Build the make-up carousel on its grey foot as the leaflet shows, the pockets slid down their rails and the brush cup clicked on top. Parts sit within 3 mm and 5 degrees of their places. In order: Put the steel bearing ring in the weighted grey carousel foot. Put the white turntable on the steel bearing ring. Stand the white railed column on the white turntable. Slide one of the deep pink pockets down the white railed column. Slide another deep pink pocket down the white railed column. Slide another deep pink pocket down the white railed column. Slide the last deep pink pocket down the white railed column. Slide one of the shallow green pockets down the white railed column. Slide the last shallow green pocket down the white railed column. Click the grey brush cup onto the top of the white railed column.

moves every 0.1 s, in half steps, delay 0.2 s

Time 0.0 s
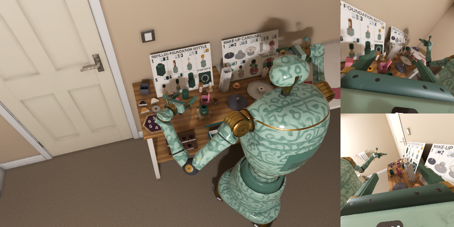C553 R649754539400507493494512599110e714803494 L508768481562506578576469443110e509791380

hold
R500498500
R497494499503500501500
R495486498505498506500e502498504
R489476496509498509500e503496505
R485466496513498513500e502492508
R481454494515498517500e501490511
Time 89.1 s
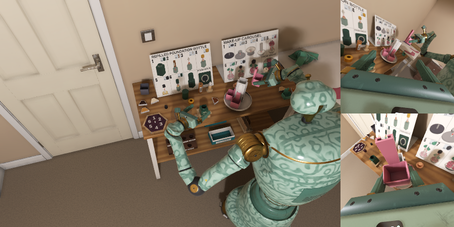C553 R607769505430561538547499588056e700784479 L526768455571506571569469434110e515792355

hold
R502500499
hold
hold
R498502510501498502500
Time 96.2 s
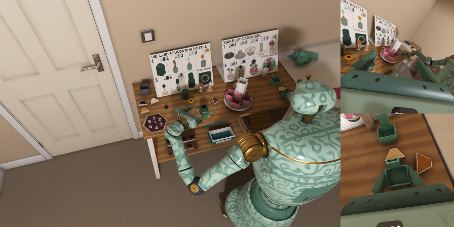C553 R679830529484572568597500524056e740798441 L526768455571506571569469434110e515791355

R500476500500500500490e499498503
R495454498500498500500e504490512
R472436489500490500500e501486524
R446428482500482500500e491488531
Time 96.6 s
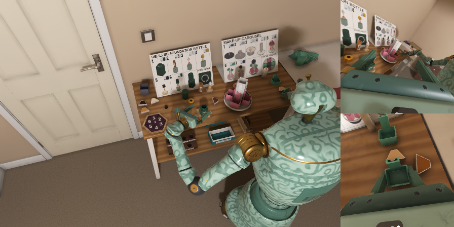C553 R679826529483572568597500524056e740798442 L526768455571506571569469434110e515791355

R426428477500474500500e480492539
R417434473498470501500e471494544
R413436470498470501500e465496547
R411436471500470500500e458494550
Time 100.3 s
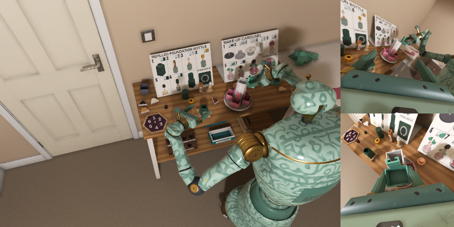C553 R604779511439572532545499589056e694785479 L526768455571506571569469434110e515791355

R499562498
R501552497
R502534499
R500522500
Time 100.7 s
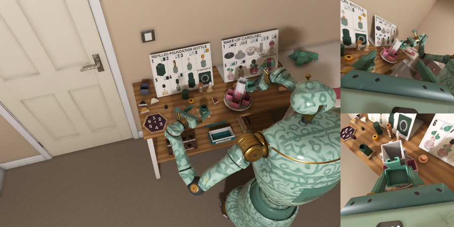C553 R604790511439572532545499589056e695793474 L526768455571506571569469434110e515792355

R502516499
R502508499
hold
hold
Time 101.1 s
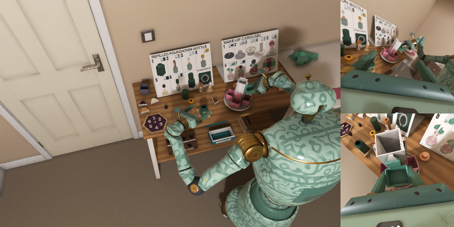C553 R604795511438572532545499589056e696795472 L526768455571506571569469434110e515792355

R500500500500500500523
R503498501
R513498509
R524498517
R534496519500502500500
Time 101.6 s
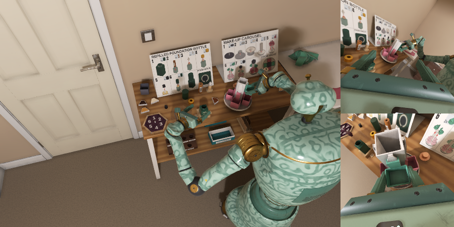C553 R605795511438571532545499589056e697795472 L526768455571506571569469434110e515792355

R539496516e527498495
R539496520e527498495
R539496528500502500500e524496499
R534498537500504500500
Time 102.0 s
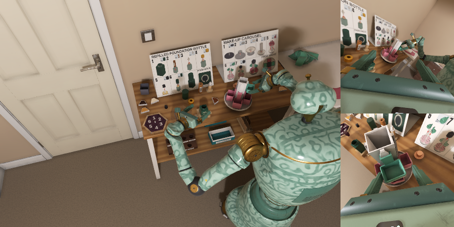C553 R613794516438571533546499589079e702794471 L526768455571506571569469434110e515791355

R524498539
R514498540
R502498539500504500500
R493500539
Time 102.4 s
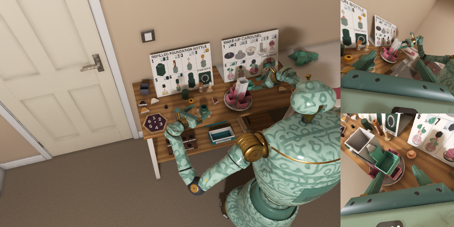C553 R618794523439571533547499588079e705792473 L526768455571506571569469434110e515792355

R488500538
R485500537502502499500
R482500536502504499500
R478502536
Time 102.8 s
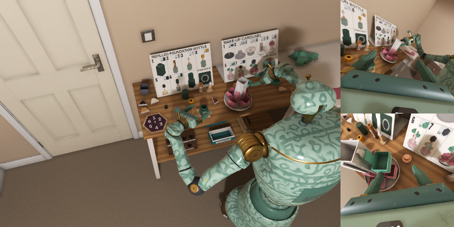C553 R616794532439572535549499587079e700790475 L526768455571506571569469434110e515792355

R474502533
R470502529500504500500
R467500523e458492506
R464500518
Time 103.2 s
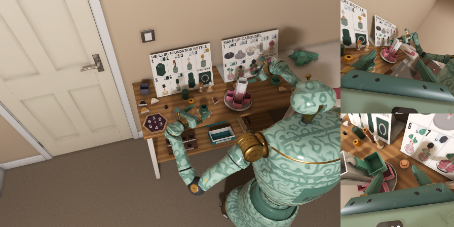C553 R610795539440572536550499586079e693787478 L526768455571506571569469434110e515792355

R467498510501502502500
R471498505
R479498502502502499500
R484500499502502499500
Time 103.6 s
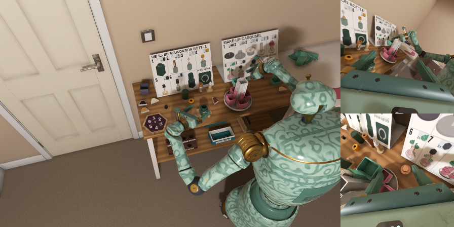C553 R603795542440572536552499586079e686786478 L526768455571506571569469434110e515791355

R491500500
hold
R499498498
R499498498
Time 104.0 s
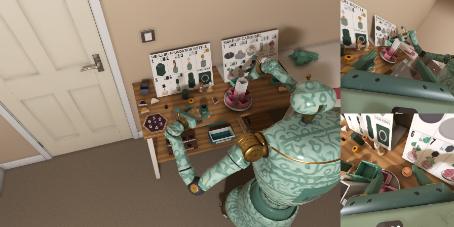C553 R601795542441572537552498585079e684785478 L526768455571506571569469434110e515791355

hold
R503496496
R515484490
R534472483500502500500
R563476486501510502500
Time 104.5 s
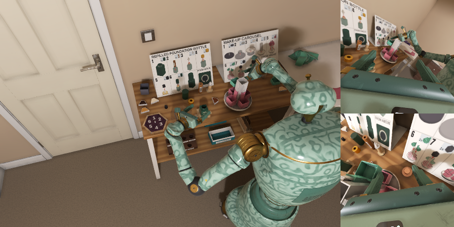C553 R603793541441572538552498585079e685785479 L526768455571506571569469434110e515791355

R586490497502520504500
R596514512504530503500e566532476
R595534524504536503500e559538466
R595544528504538504500e557538462
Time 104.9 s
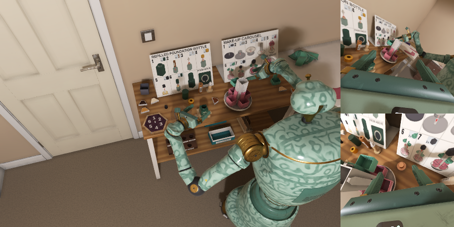C553 R620793541447569548566498575079e698789476 L526768455571506571569469434110e515791355

R598544529506538504500e554534461
R597544527506538504500e549532460
R597542527506538504500e545528460
R597544527506538504500e541524461
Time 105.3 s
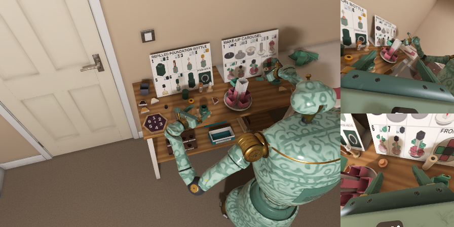C553 R638801547458566562582498557079e709797468 L526768455571506571569469434110e515791355

R596544526506538504500e535522462
R596542526504536504500e529520465
R592540523504536503500
R574532519505530502500
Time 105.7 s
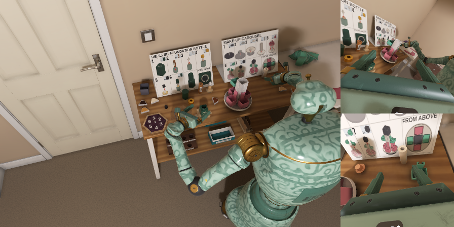C553 R658810552474562574594500533079e717801460 L526768455571506571569469434110e515791355

R552522514505522502500
R528512506
hold
R502498499
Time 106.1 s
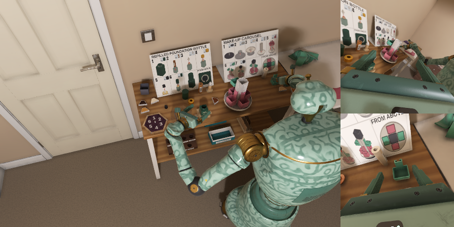C553 R670816555485560579598501518079e719803456 L526768455571506571569469434110e515792355

hold
R500502500
R498516510
R496532520499500498500
R496548527
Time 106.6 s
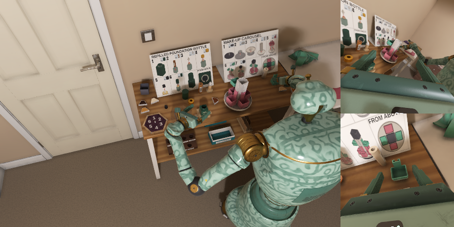C553 R670817556485560579598500518079e719803456 L526768455571506571569469434110e515791355

R496556527
R497548524
R496534515e483504502
R499518507e488504499
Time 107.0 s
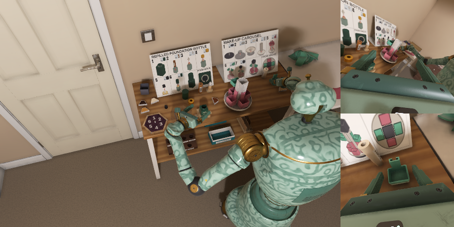C553 R669827562486561578598500518079e716803458 L526768455571506571569469434110e515792355

hold
hold
hold
R500500500500500500460
R500500500500500500460
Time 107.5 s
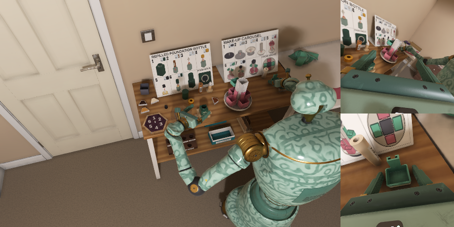C553 R669830563486560578598500518079e714804458 L526768455571506571569469434110e515791355

R500498500500498500460
R499498498500500500490
R499486498500500500490
R499462498500500500490
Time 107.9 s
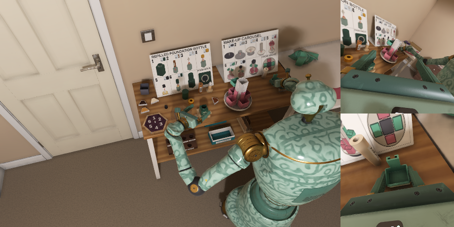C553 R669830563486560578598500518056e714804458 L526768455571506571569469434110e515791355

R487438487500498500500
R465428466500496500500
R444424447500494500500e486508498
R433428438500492500500e475512499
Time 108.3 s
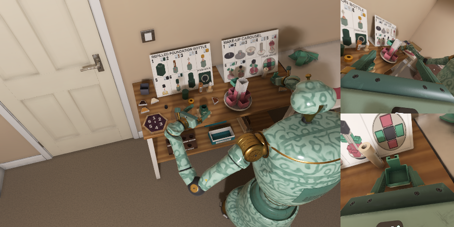C553 R665819560485560578598500520056e715803459 L526768455571506571569469434110e515791355

R429434435500490500500e467512501
R427436436500490500500
R426434434498492501500
R426434432498492501500
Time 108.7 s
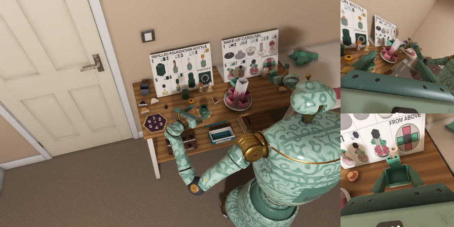C553 R651805546480560577597499526056e709805459 L526768455571506571569469434110e515791355

R426434432500490500500
R428434433500490500500e424502509
R428432433500492500500e411500507
R426434432500492500500e403496504
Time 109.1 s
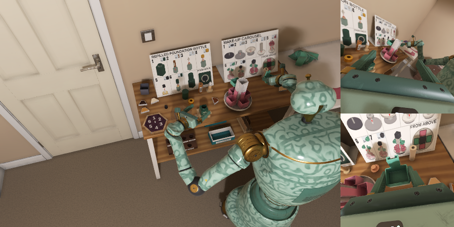C553 R638793534475560576595500531056e696806461 L526768455571506571569469434110e515791355

R426434432500490500500
R426434434500490500500
R426436432500492500500
R424442429500492500500
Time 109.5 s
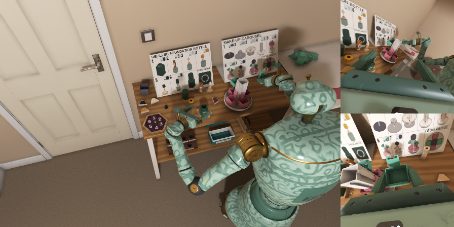C553 R623779520470560574593500537056e676804461 L526768455571506571569469434110e515791355

R422456425500492500500
R421480423500490500500
R431502443500492500500
R453522477
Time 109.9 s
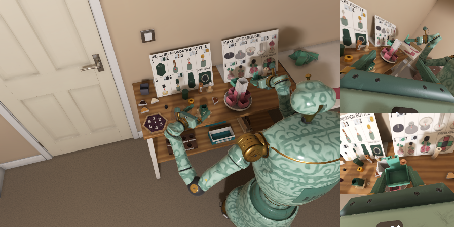C553 R607769505466560572590500543056e655801454 L526768455571506571569469434110e515791355

R476526501
R491516505
hold
hold
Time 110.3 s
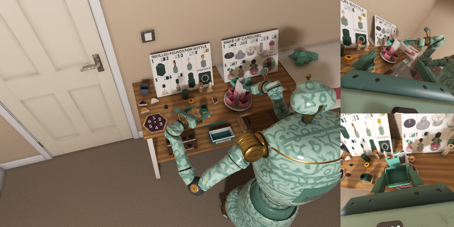C553 R598773501464560571589500545056e656801455 L526768455571506571569469434110e515791355

hold
R506502513
R509504522498498501500
R511506526
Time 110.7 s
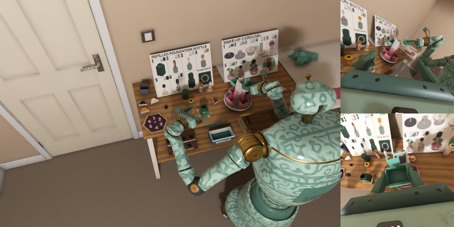C553 R598773501464560571589500545056e657801456 L526768455571506571569469434110e515791355

R509506522
R507506514
R504508504
R502510499
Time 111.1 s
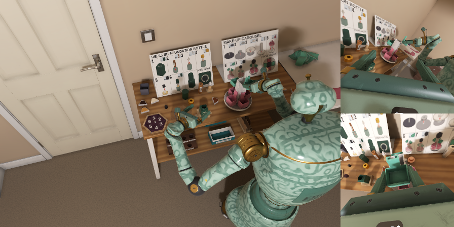C553 R600774506463561570589500546056e661800459 L526768455571506571569469434110e515791355

R501510497
R500512500
R500510500
R502506499
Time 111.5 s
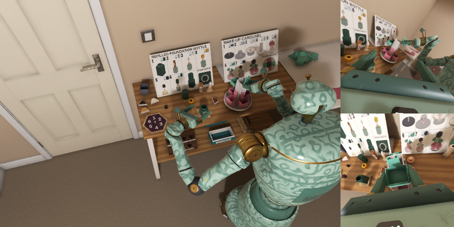C553 R600777506463561570589500546056e663801459 L526768455571506571569469434110e515791355

hold
R500500500499500498500
R500498500
hold
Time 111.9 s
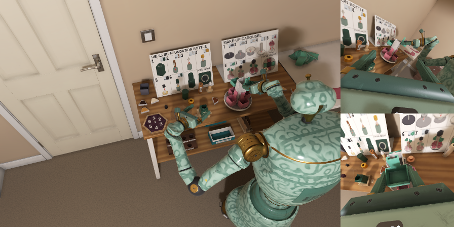C553 R600778506463561570589500546056e664802459 L526768455571506571569469434110e515791355

hold
R501518497
R499540498
R502556499
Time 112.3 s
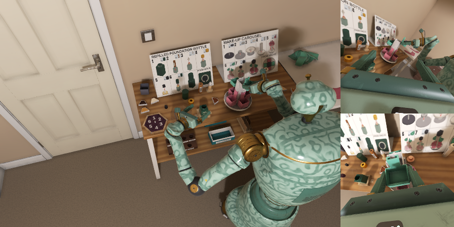C553 R600778506464561570589500546056e664802459 L526768455571506571569469434110e515791355

R502562499
R502552499
R502536499
R501522497
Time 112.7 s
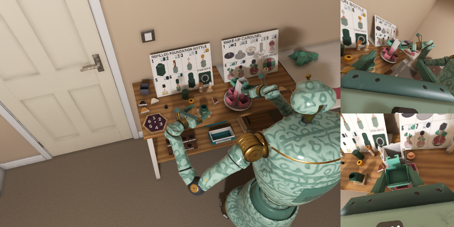C553 R600791506464561570589500546056e674805459 L526768455571506571569469434110e515791355

R500516500
R500508500
hold
hold
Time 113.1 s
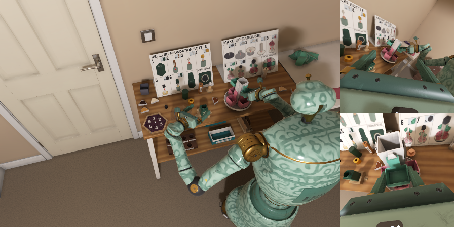C553 R600795506464561570589500546056e676806459 L526768455571506571569469434110e515791355

R502500499500500500522
R503500501
R513498504500496500500
R523496506500492500500
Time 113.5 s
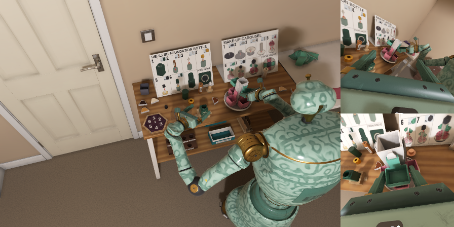C553 R600795506464561570589500546078e676806459 L526768455571506571569469434110e515791355

R529496503500486500500
R529498503498480501500e549500509
R530498507498476501500
R531498509500474500500
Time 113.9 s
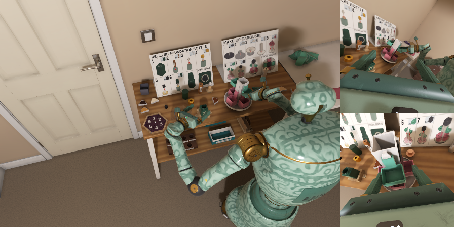C553 R606794507455561565583500556078e685806461 L526768455571506571569469434110e515792355

R534498514500474500500
R534496519500474500500
R530498525500474500500
R528498529500476500500
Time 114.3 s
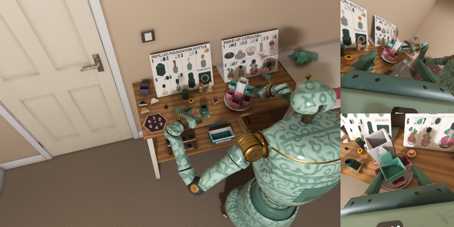C553 R612794510445561557572500569078e699803464 L526768455571506571569469434110e515792355

R523498529500478500500
R519498529500480500500
R513498525500484500500
R508500521500488500500
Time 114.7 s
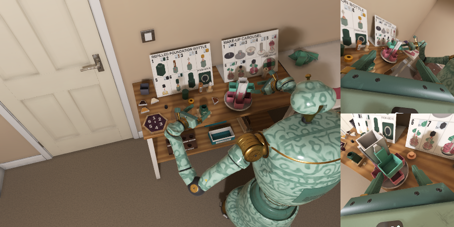C553 R616794516436561547559500580078e708799466 L526768455571506571569469434110e515792355

R505498515500492500500
R505498509
hold
R500500500
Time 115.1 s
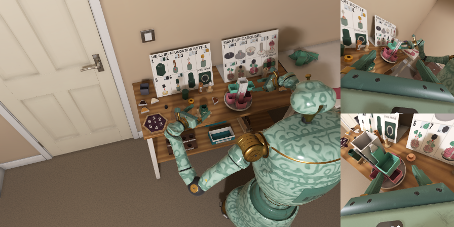C553 R618794519434561543554500584078e710797467 L526768455571506571569469434110e515792355

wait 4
R500502500
hold
hold
hold
R513486494500500500506
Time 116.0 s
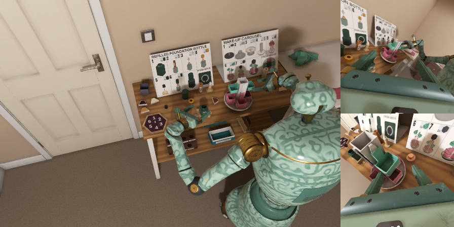C553 R618794519434561543554500584078e710797467 L526768455571506571569469434110e515792355

R526470485
R534450478e530480505
R536432478e527468513
R524418486e516454528
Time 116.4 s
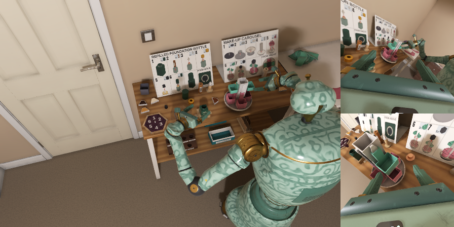C553 R622789517434561543554500584084e714794468 L526768455571506571569469434110e515792355

R511414495e501448538
R502428499e495454534
R500448500
R500474500
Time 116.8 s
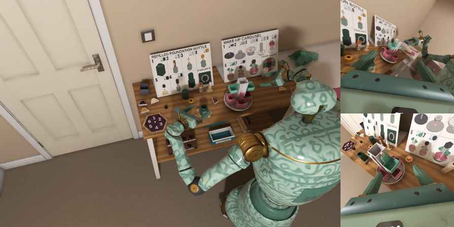C553 R625774515434561543554500584084e716784474 L526768455571506571569469434110e515791355

R499490498
hold
hold
hold
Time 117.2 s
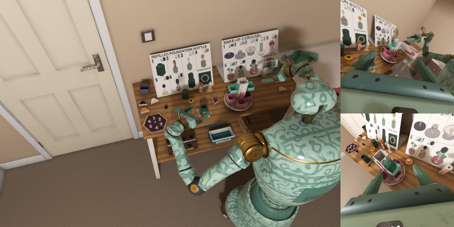C553 R625769515434562543554500584084e715782476 L526768455571506571569469434110e515791355

B500502500
B501507500
B502513500
B503519500
B504524500
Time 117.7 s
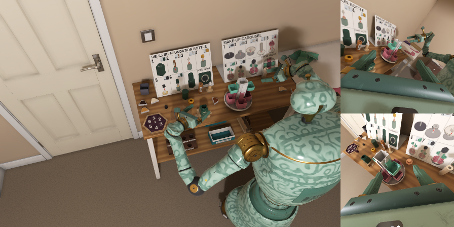C553 R624769514434561543554500584084e713782476 L524768455571506571569469434110e512791355

B505529500
B505534500
B506539500
B507544499
